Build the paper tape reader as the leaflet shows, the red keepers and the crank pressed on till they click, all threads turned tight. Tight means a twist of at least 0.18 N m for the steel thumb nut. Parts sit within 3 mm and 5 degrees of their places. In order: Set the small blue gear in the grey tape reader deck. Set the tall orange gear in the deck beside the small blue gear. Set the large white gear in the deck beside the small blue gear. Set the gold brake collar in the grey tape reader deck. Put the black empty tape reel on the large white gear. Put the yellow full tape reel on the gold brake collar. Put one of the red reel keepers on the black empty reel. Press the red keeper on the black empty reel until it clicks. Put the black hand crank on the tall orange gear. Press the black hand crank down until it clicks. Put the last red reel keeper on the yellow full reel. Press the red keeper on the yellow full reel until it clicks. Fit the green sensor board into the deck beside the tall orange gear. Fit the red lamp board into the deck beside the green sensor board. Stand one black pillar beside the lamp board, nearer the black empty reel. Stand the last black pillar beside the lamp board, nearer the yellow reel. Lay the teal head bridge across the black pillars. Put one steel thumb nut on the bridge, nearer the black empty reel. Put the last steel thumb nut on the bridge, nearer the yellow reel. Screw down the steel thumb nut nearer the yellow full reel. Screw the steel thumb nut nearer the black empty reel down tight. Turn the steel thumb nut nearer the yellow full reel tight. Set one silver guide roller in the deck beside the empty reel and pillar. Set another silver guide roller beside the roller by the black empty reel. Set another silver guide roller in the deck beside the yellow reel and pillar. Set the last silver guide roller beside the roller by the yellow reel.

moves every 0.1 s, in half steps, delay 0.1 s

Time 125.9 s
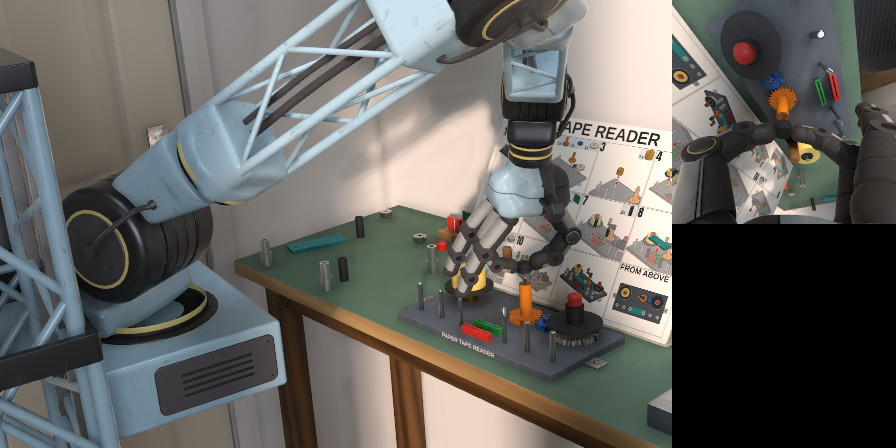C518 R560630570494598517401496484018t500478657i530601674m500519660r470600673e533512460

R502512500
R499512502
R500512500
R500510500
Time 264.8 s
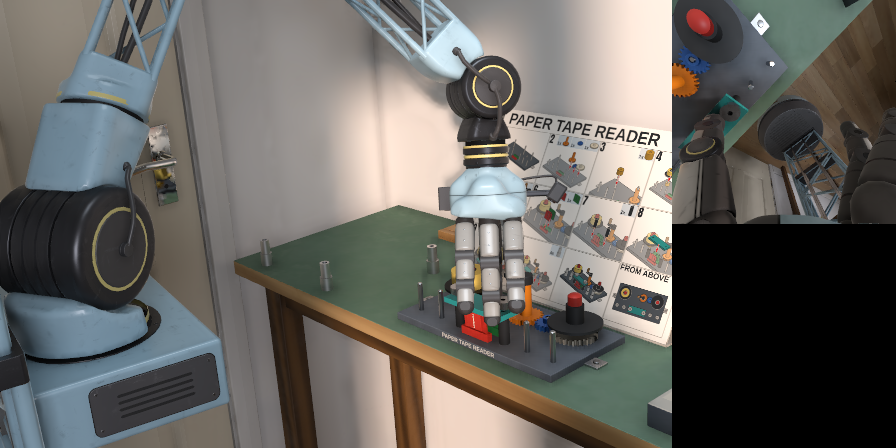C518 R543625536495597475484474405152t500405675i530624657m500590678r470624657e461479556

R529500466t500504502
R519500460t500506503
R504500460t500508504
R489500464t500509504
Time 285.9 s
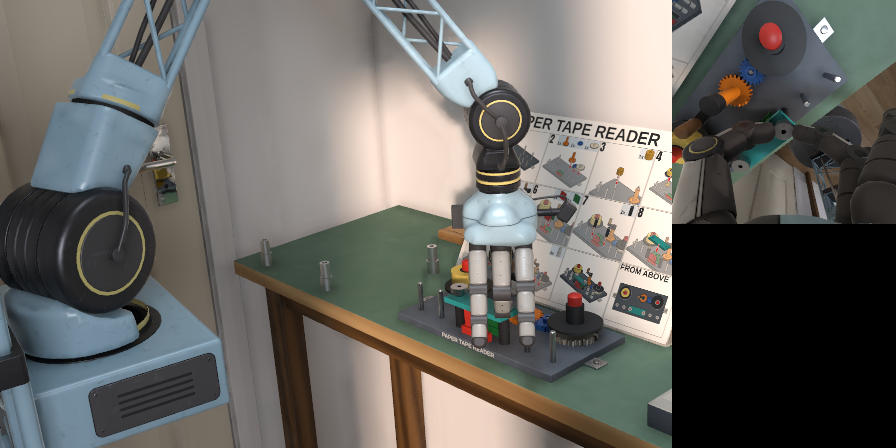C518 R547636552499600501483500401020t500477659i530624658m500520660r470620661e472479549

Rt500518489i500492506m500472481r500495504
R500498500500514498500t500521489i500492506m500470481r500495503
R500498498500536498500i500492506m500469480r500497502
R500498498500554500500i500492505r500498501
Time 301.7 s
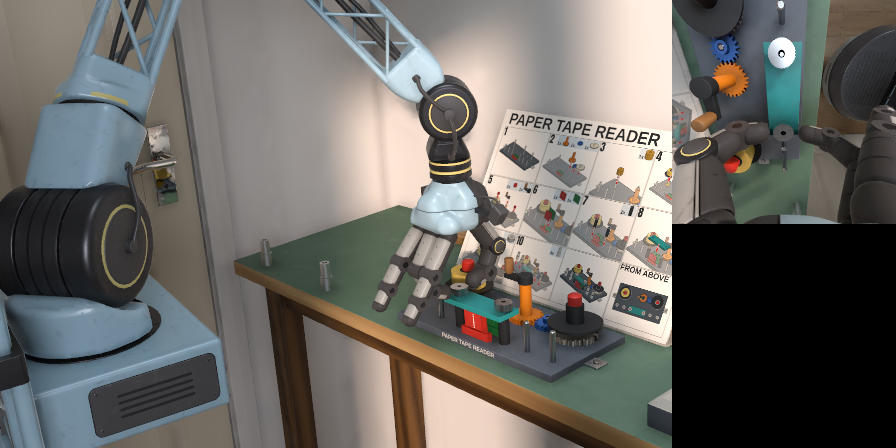C518 R534636570500600500416500445035t500470658i530617664m500528660r470623659e454483566

Ri500505495
Ri500505495
R495494505500498500500t500503500m500497500
R485478520500492500500t500502499m500497499
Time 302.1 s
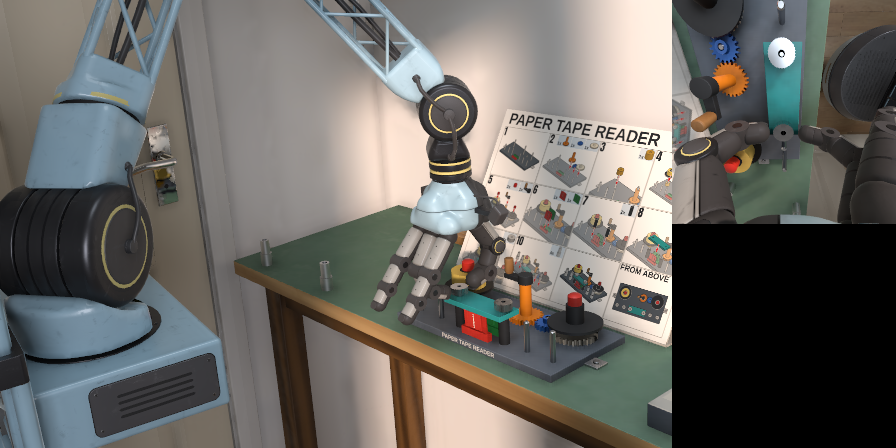C518 R534636570500600500416500445035t500470658i530620661m500528660r470624657e454483566

R469472541500482500500t500508497i500502498m500487495r500496504
R449480560500472500500t500502500i500505495m500498500r500501499
R436494574500464500500t500504499i500504496m500493498r500499501
R429500580500462500500t500499501i500508493m500504503r500502498
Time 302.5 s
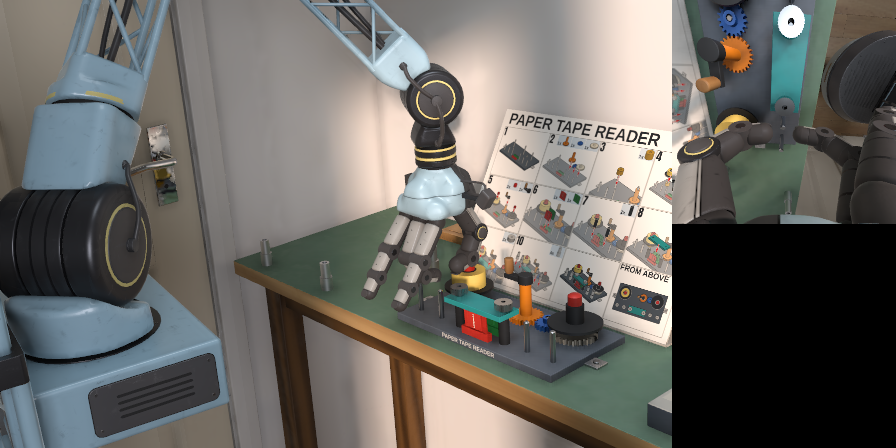C518 R528632578500600500423500436022t500475657i530619662m500520657r470622659e447480565

R429502578500462500500t500499501
R430506575500462502500i500505496
R428508576500462502500i500502498
R428508576500462500500
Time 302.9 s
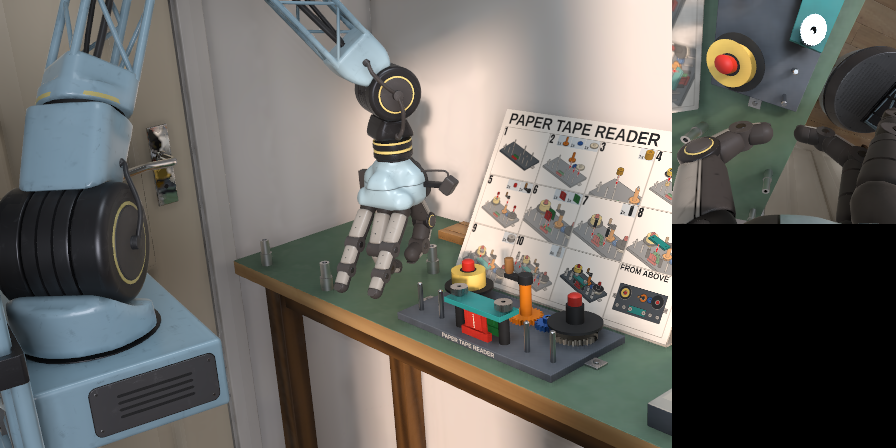C518 R514633594500600500444500417026t500474658i530625657m500523660r470624657e439479566

R429508578502462500500
R428508576502462501500
R430508575500462502500
R426510574500462500500
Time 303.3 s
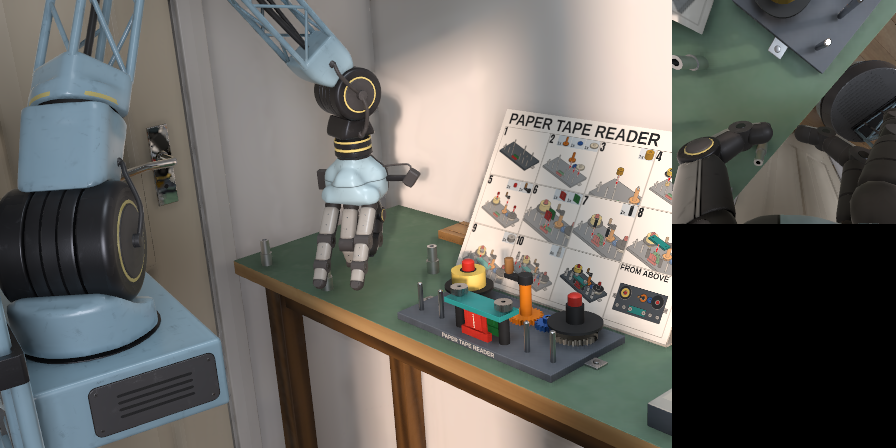C518 R499634609500600500468500405026t500474658i530625657m500523660r470624657e432479568

R433512569502466500500
R447514553502476501500
R468512535500486502500
R485508516
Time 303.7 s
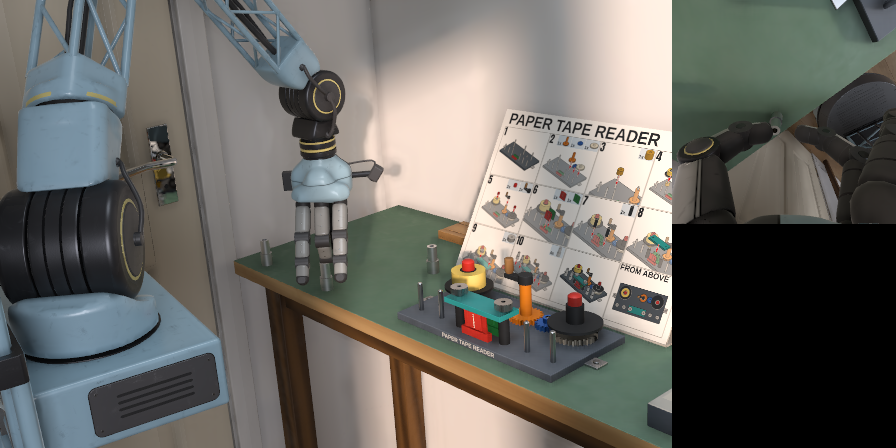C518 R486637623500600500491500400026t500474658i530625657m500523660r470624657e427481571

hold
R501498498502500500500
hold
hold
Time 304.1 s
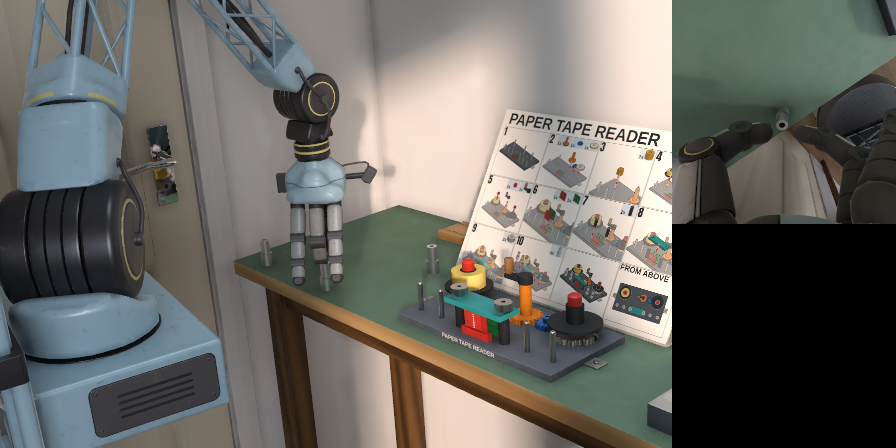C518 R484638625500600500493500400026t500474658i530625657m500523660r470624657e426482572

R498518500
R497536503
R497542503
R500532502
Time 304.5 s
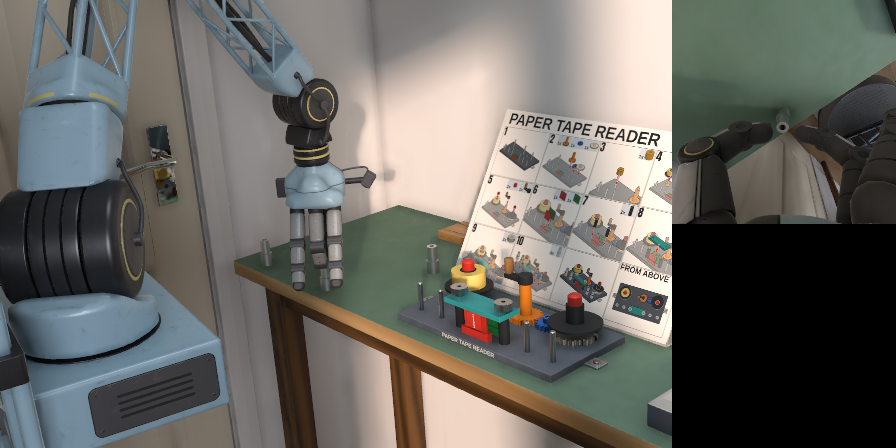C518 R483641625500600501493501400026t500474658i530625657m500523660r470624657e427484574

R500518498
hold
hold
Rt500503500m500498500
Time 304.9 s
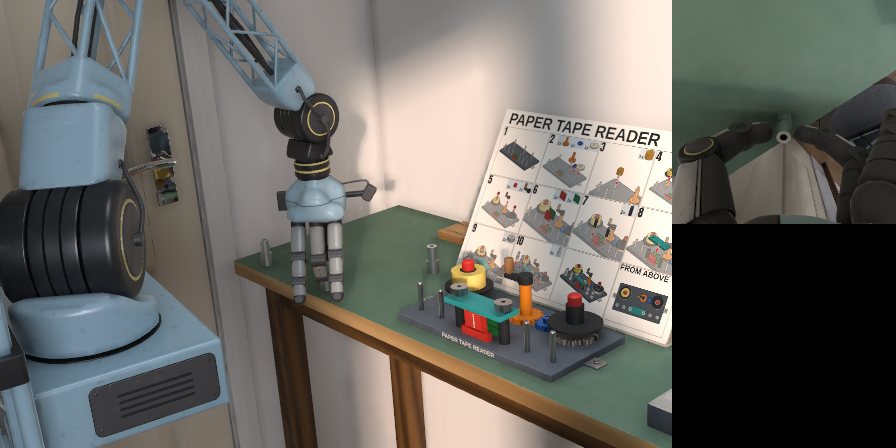C518 R483646625500600501494501400026t500474658i530625657m500523660r470624657e428486577

Rt500506500m500495500
hold
Rm500495500
Rt500503500m500495500
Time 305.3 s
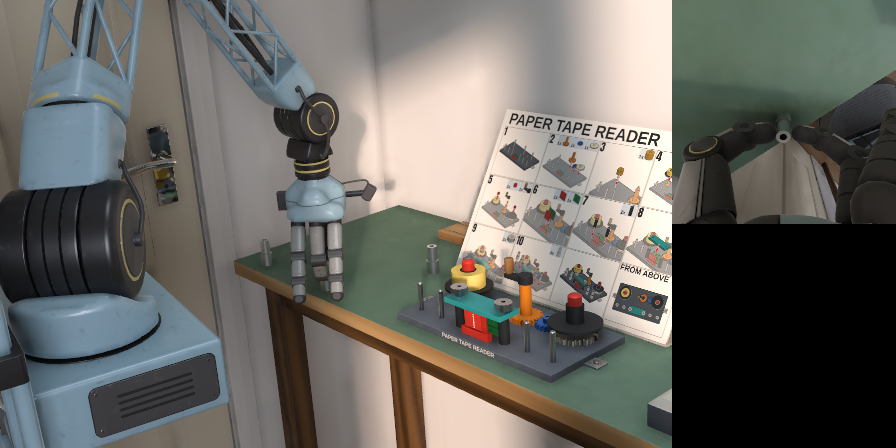C518 R483646625500600501493501400018t500479658i530625657m500519660r470624657e428486577

Rt500503500
Rt500499500m500499500
Rt500500498i500498502m500497498r500498501
Rt500502498i500493506m500494497r500493506
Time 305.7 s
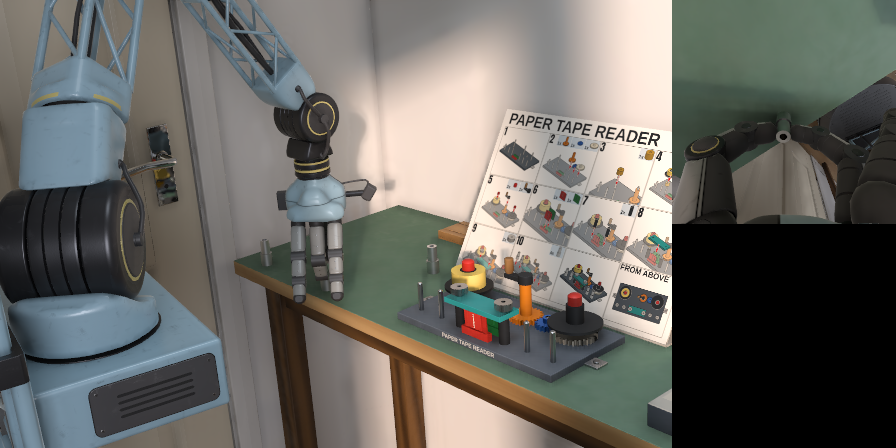C518 R483646625500600501493501400014t500479658i530625657m500517661r470624657e428486577

Rt500504497m500493496r500493506
Ri500493506r500492506
Rt500505498i500492506m500493497r500492506
Ri500492506r500492506
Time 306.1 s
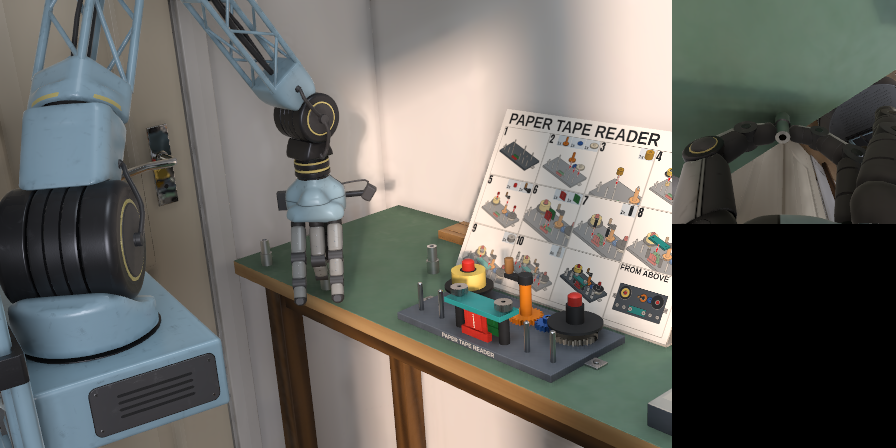C518 R483646625500600501493501400012t500480657i530618663m500515659r470616664e428486577

Ri500492506r500492505
Ri500492505r500492505
R504498499i500493504r500492505
R512484491500504500500i500497502r500492505
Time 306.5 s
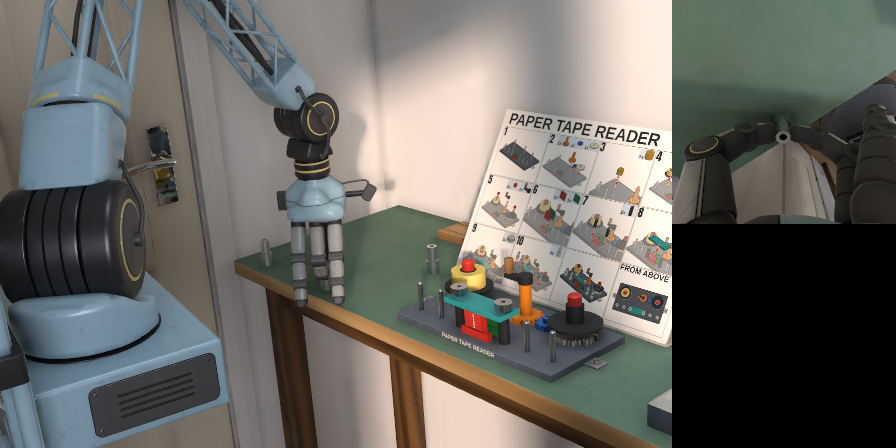C518 R483646625500600501493501400012t500480657i530608670m500515660r470606670e428486577

R528468479498510500500i500495503r500492504
R547456457498522500500
R565454438498532500500i500497501r500496502
R574454426498538499500i500499500r500496502
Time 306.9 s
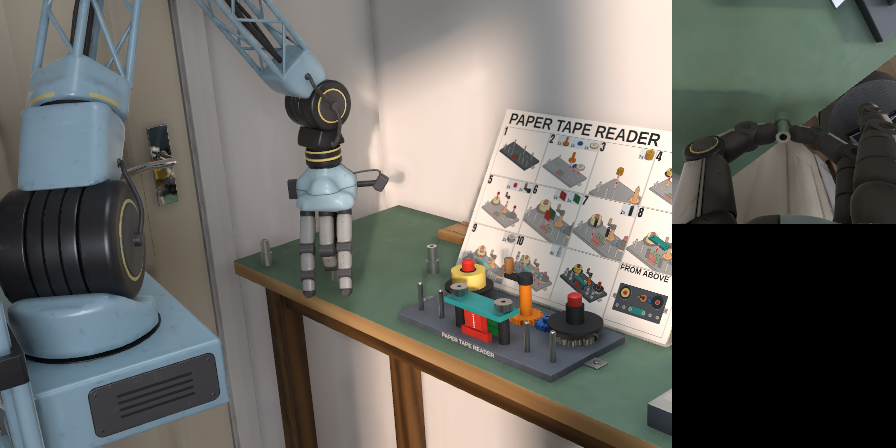C518 R490639619500600500483500402012t500480657i530602673m500515660r470598675e429483573

R575454421498538499500i500498501
R571456420496540499500i500496502
R572458418496538501500
R569460414496532501500
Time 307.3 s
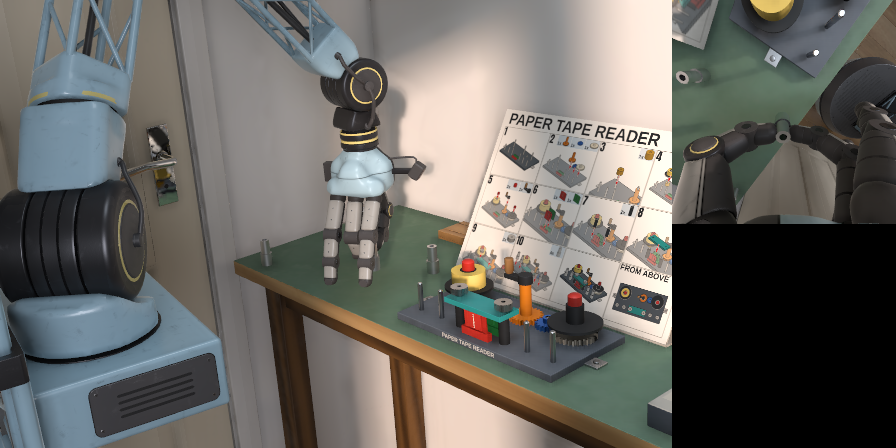C518 R505630604500600498456498410012t500480657i530599675m500515660r470595677e432478567

R569462414498522499500t500504499i500498501
R569464413498512499500
R569468413
R570470410
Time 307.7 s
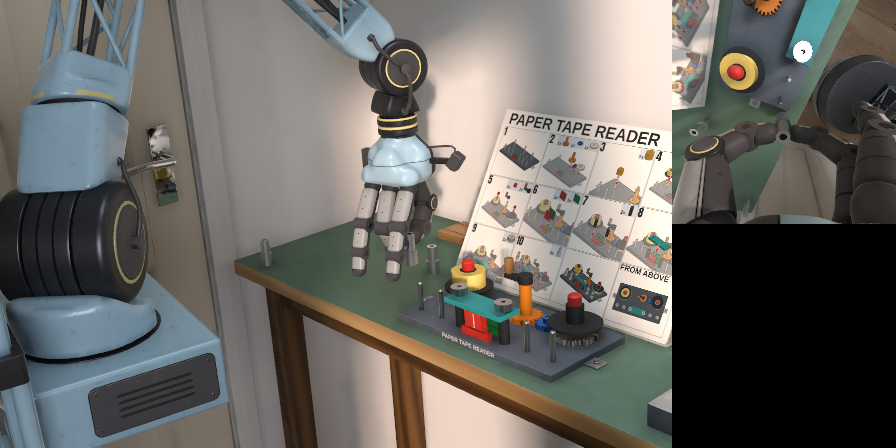C518 R520622586500600497444498417012t500480657i530597676m500515660r470595677e437475561

R570474408
R570480408
R570486410
R570496410
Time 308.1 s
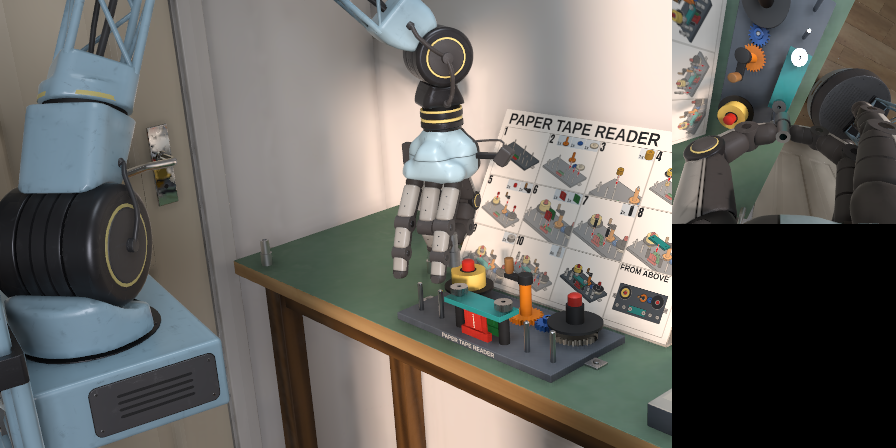C518 R534617567500600497445498417012t500480658i530597676m500515660r470595677e446472554

R570510410
R567530415
R562546427
R545554449
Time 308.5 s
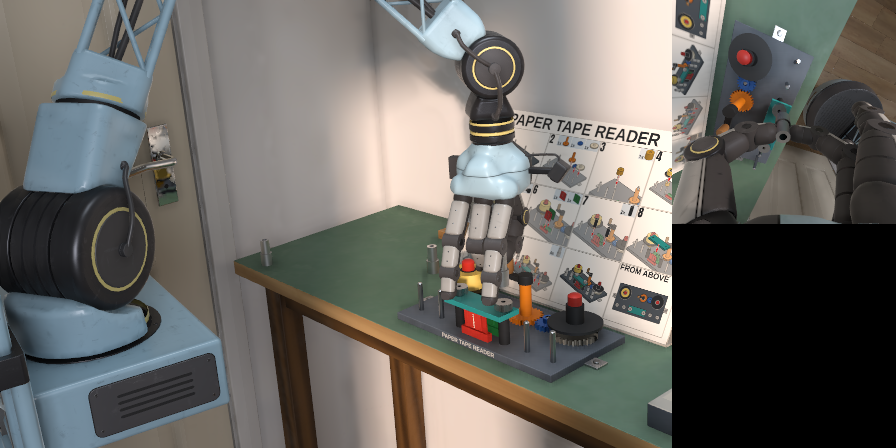C518 R548621549499600497445497417012t500480658i530597676m500515660r470594677e458475551

R528550470
R510532489
hold
hold
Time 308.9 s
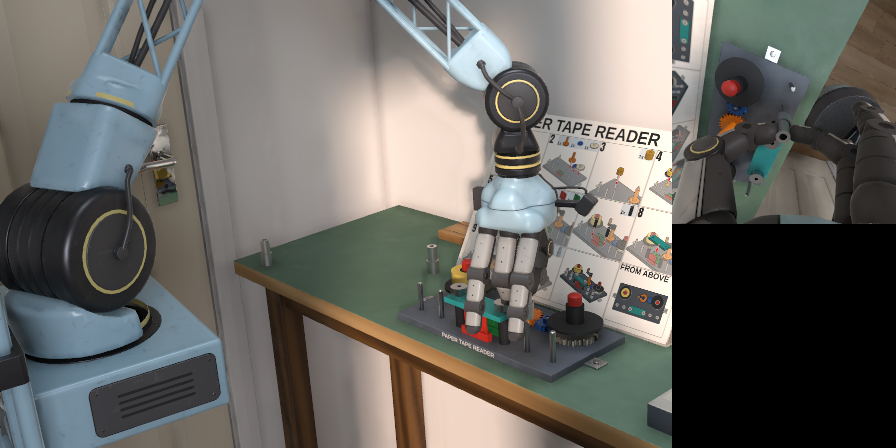C518 R553629544500600497445497417012t500480658i530597676m500515660r470594677e469480552

hold
R500502500
R502506501
R500510502
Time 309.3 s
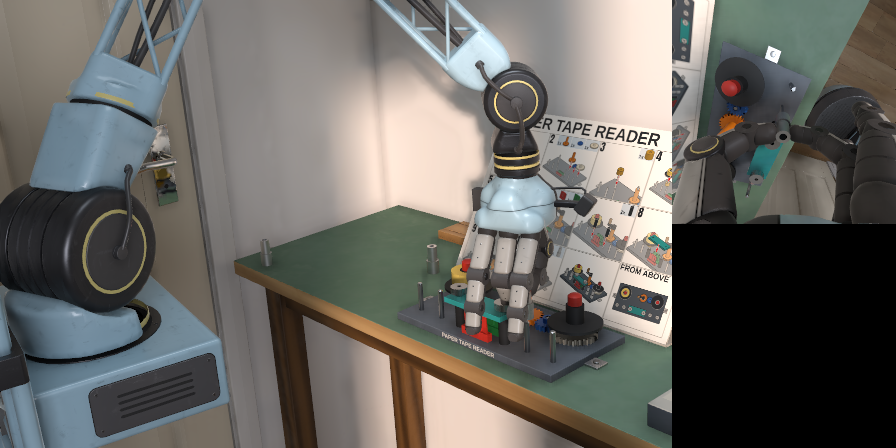C518 R553630544500600497444498417012t500480658i530597676m500515660r470594677e469480552

R500510500
R500510498
R500510498
R500518500
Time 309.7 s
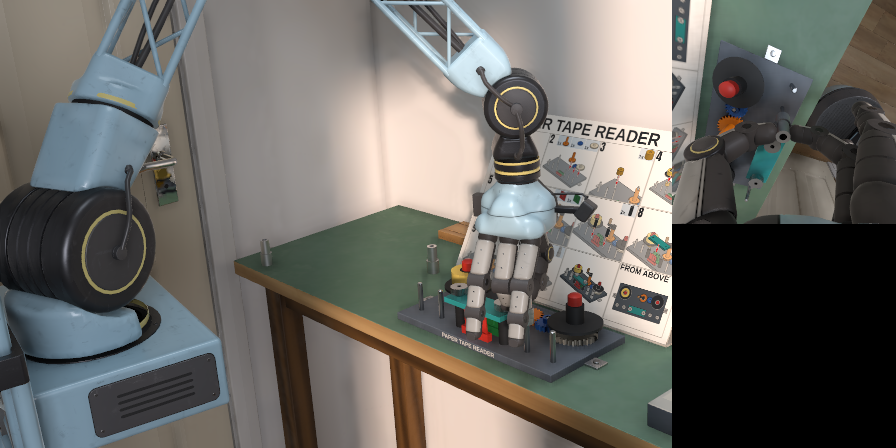C518 R553632544500600497444498417012t500480658i530597676m500515660r470594677e470481553

R500528500
R500542500
R500548500
R500538498
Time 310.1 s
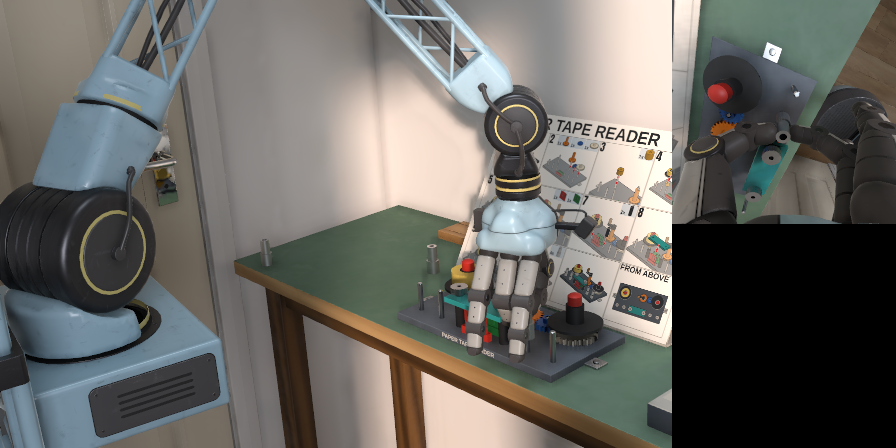C518 R553639544500600497444497417012t500480658i530597676m500515660r470594677e473484555

R498520500
R498506500
R500502500
hold
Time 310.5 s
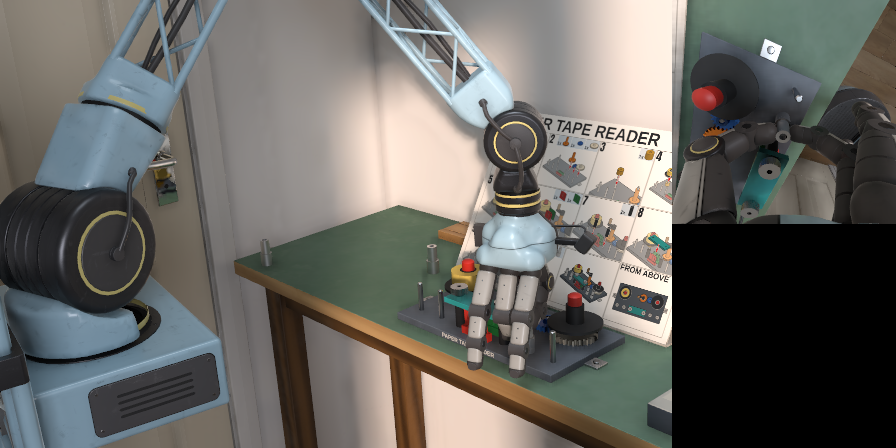C518 R553643544500600497444498417011t500480658i530597676m500515660r470594677e476486556

hold
Rt500503499i500499500m500494497
Rt500501499m500498499
Rt500499500i500501500m500501500
Ri500501500
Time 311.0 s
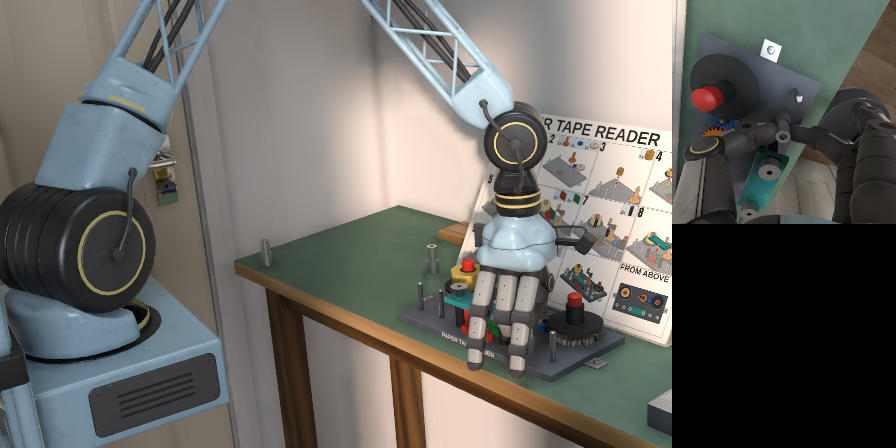C518 R553643544500600497444498417012t500480658i530596676m500516660r470594677e477486556

Rt500499500m500501500
Rt500499500
Rt500497500m500503500
Rt500492500i500509495m500508499r500510495
Rt500493500i500515491m500507500r500517491
Rt500497500i500520487r500519489
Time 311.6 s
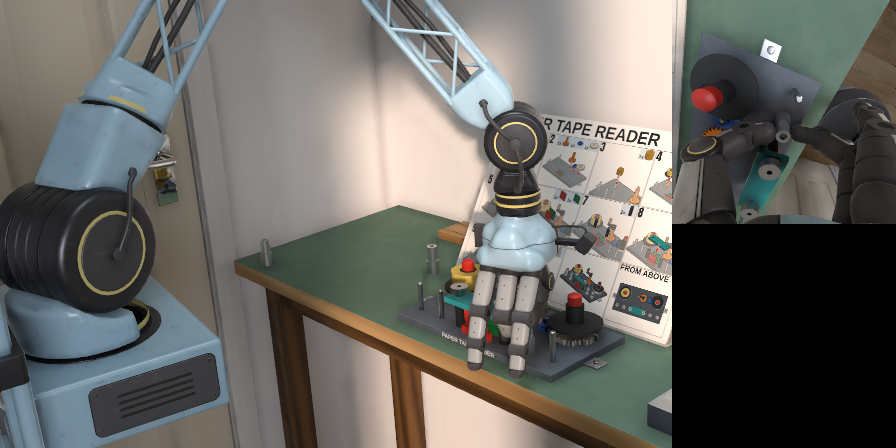C518 R553643544500600497444498417020t500477658i530599675m500520660r470596676e476486556

Ri500518487r500516489
Ri500513490r500513490
Rr500511491
Ri500504496
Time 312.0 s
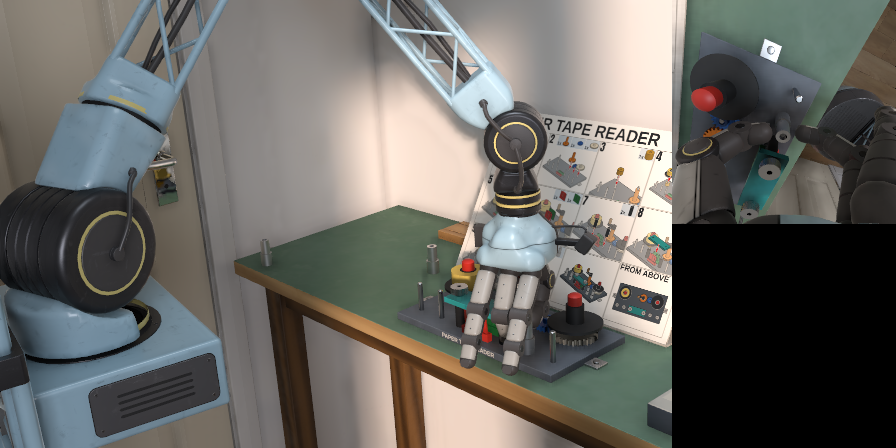C518 R553643544500600497444498417028t500473657i530620661m500524660r470617663e476486556

hold
hold
R500472506r500501499
R498442517
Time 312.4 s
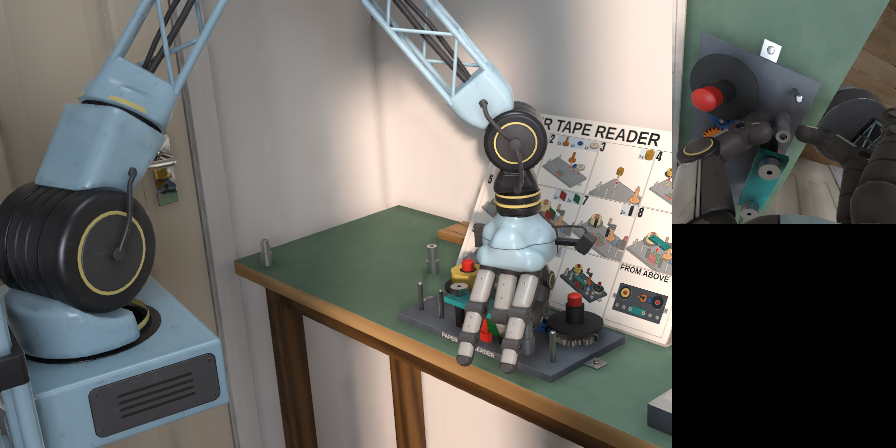C518 R553643544500600497444498417027t500473658i530624657m500524660r470624658e476486556

R494422541500496500500i500501500
R489424565500492500500
R484434584500488500500
R478446594502484501500
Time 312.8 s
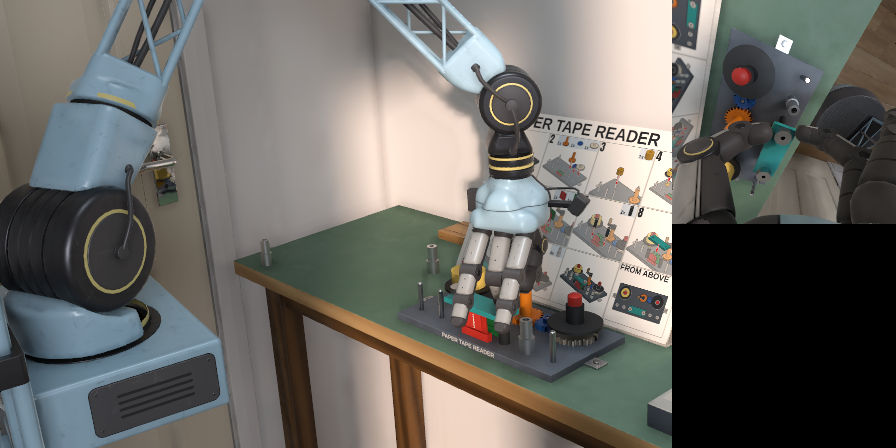C518 R552629552500600497447498415028t500474658i530625656m500524660r470624657e467481555

R472464602502484501500
R471480606502484501500
R467494607502484501500
R469502607502484500500e474514535
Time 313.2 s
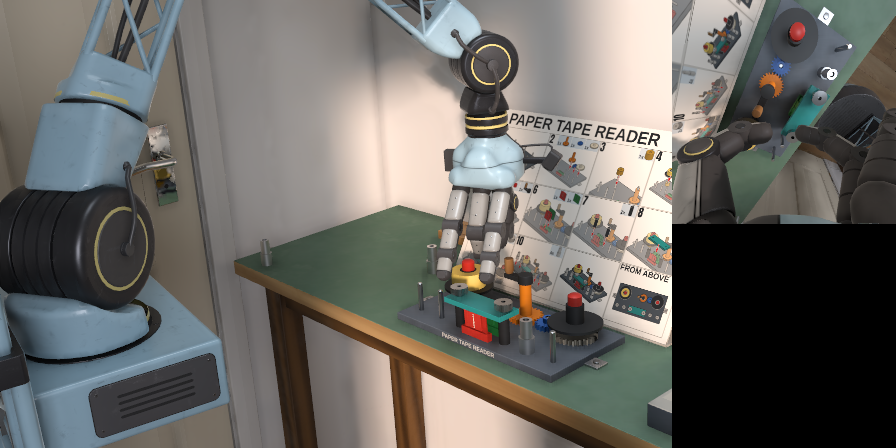C518 R547621572500600498456498410028t500474658i530625657m500524660r470625657e457478558

R471510606502486500500e477520541
R470518609502488501500e482524542
R471524606
R473528604502498500500
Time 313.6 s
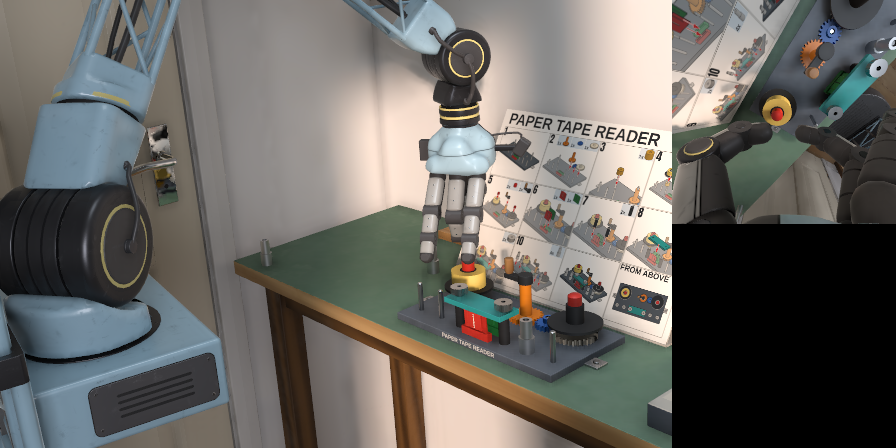C518 R540622594500600499465499406028t500474658i530625657m500524660r470625657e453482566

R473532604
R475534603
R478536600
R477538597
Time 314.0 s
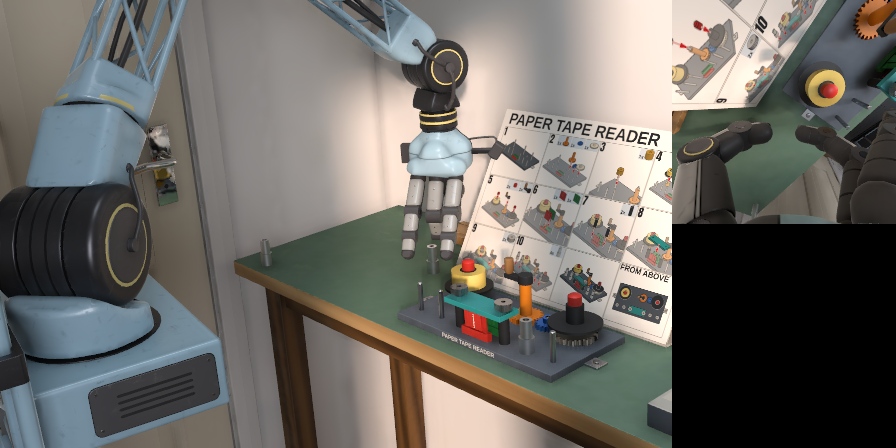C518 R535629615500600499466499406028t500474658i530625657m500524660r470625657e450490576

R481538579
R488534557
R495520528
hold
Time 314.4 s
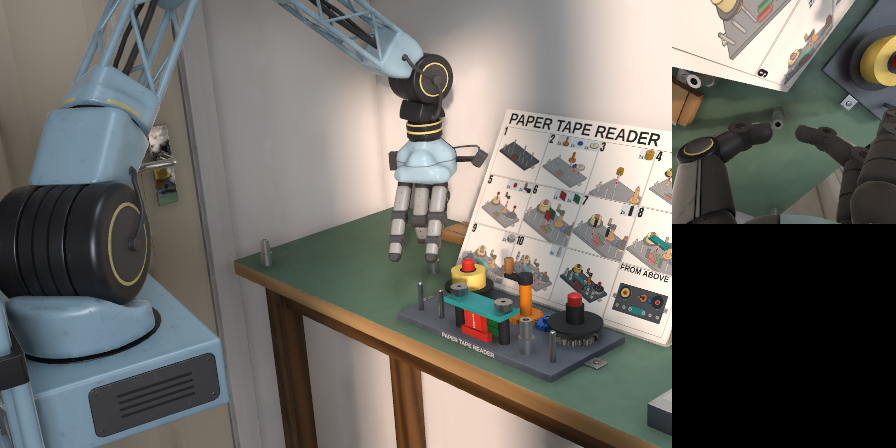C518 R531637632500600499466499406028t500474658i530625657m500524660r470624657e449499585

hold
R502500500
R500504500
R500518500
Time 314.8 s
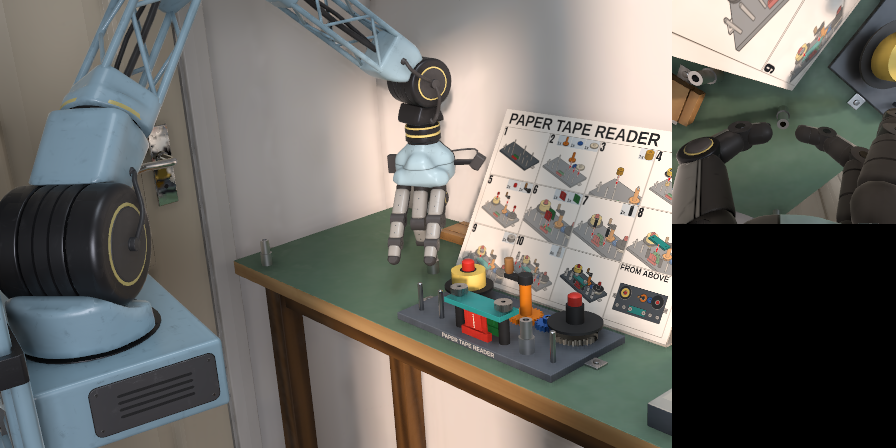C518 R531638633500600500466500406028t500474658i530625657m500524660r470624657e449500586

R500534500502498500500
R500540500
R500534500
R500518500
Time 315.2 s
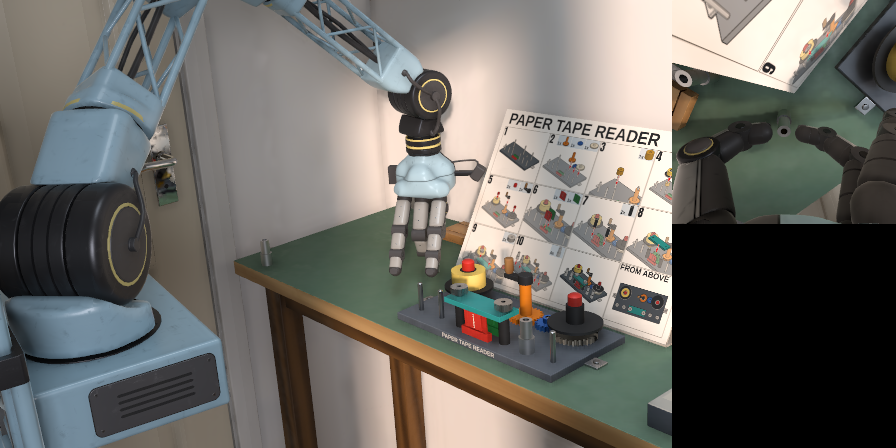C518 R531643633500600500467500406028t500474658i530625657m500524660r470624657e450503587

hold
hold
Rt500502500m500498500
Rt500505500m500495500
hold
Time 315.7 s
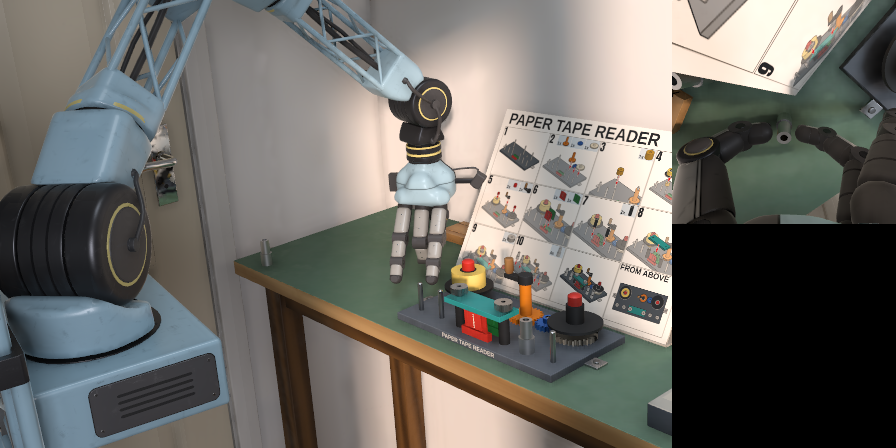C518 R531646633500600500467500406027t500474658i530625657m500524660r470625657e451504588

Rt500504500m500495500
Rt500503500m500495500
Rt500503500m500495500
Rt500503500m500497500
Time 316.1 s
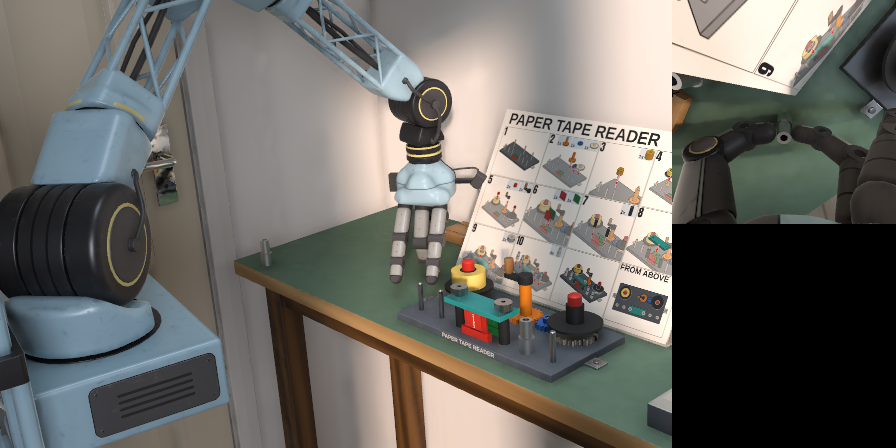C518 R531646633500600500467500406017t500478658i530625657m500518660r470625657e451504588

Rt500499499m500499499
Rt500501499i500498502m500496498r500497503
Rt500502498i500494505m500493496r500493506
Rt500504498i500492507r500493506
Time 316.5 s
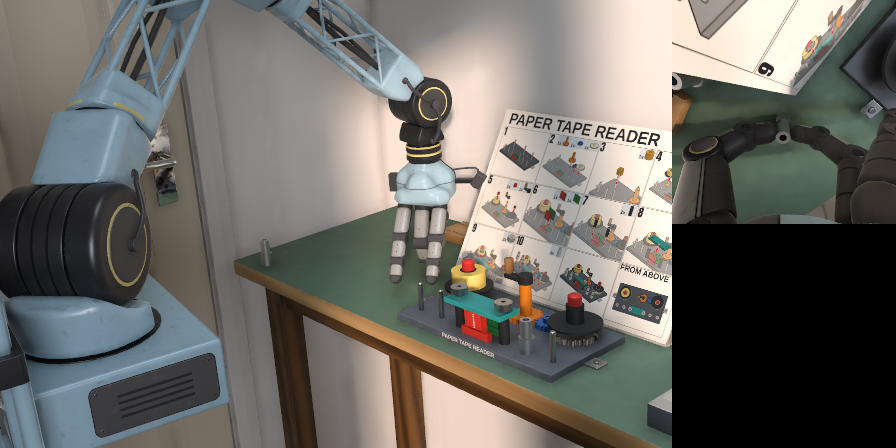C518 R531646633500600500467500406015t500479658i530625657m500517660r470624657e451504588

Rt500505498i500492507m500493497r500492506
Ri500492506r500492506
Ri500492506r500492506
Ri500492505m500493497r500492505
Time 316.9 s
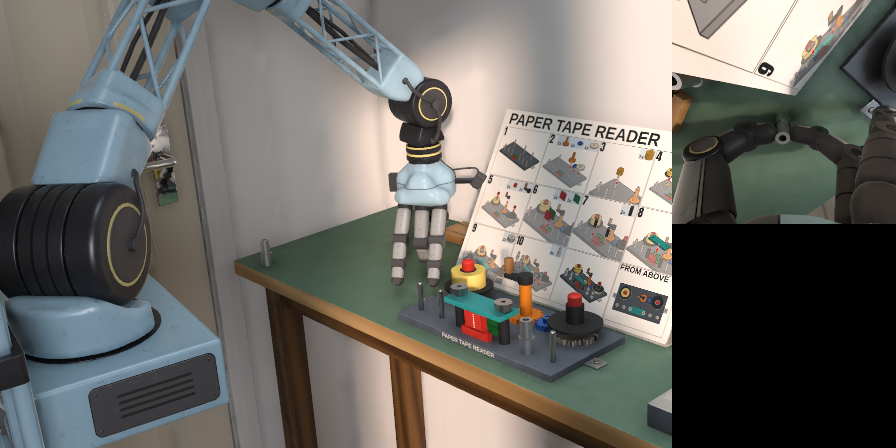C518 R531646633500600500467500406012t500480657i530615665m500515660r470615665e451504588

R500496498i500492505r500492505
R491480490500494500500r500492505
R482460480500486500500i500493504r500492505
R470446464500474500500i500494503r500492504
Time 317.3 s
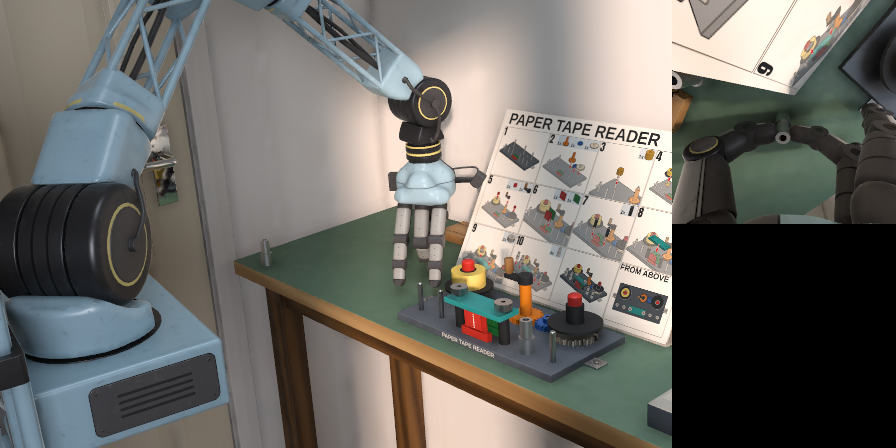C518 R530645633500600500468500405012t500480657i530606671m500515660r470606671e451503587

R467444451500466500500
R470446439498462500500i500496502
R479448433498462500500i500496502r500496501
R492454428498460500500
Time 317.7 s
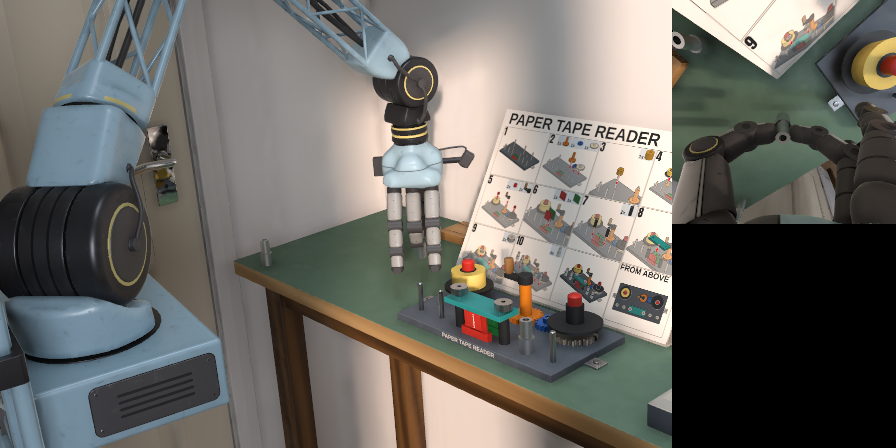C518 R524634624501600501489501401012t500480657i530600674m500515660r470598675e447490577

R503460423498460500500
R512466418499462502500i500498501
R519472419499462502500
R527476419498462500500
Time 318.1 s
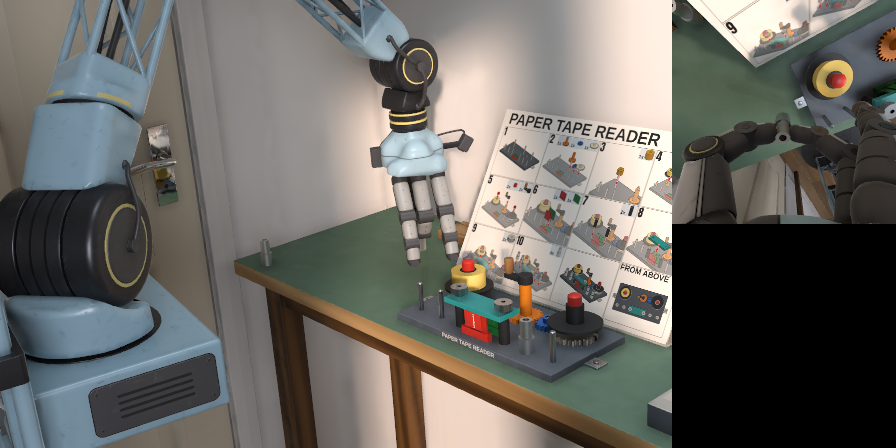C518 R524625608500600501518501402012t500480657i530597676m500515660r470594676e448479563

R532480422498462500500
R536486423498462500500
R542490421500460500500
R542494421500462500500
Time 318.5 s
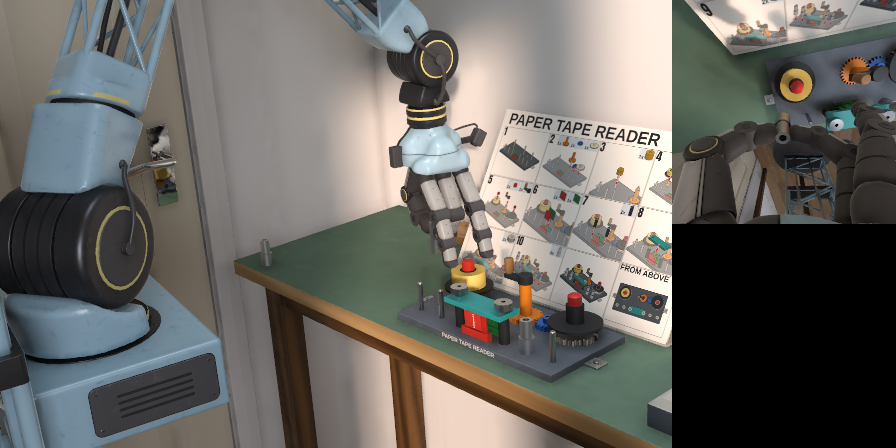C518 R530621592500600500544500410012t500480657i530596676m500515660r470594676e453474553

R543496423498462500500
R545498425498462499500
R547500426498462499500
R547502424500462500500
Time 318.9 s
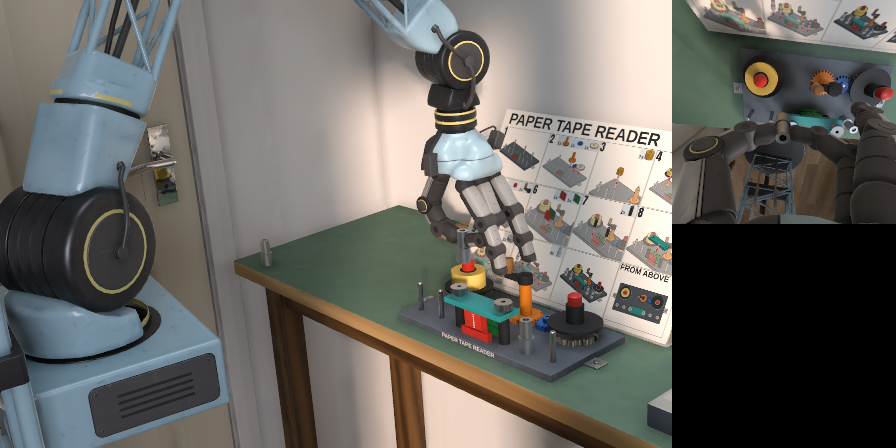C518 R539620576500600500567500426012t500480657i530596676m500515660r470594676e460472544

R547506426500462500500
R547510426500462500500
R545510427500460498500
R545512425500460498500
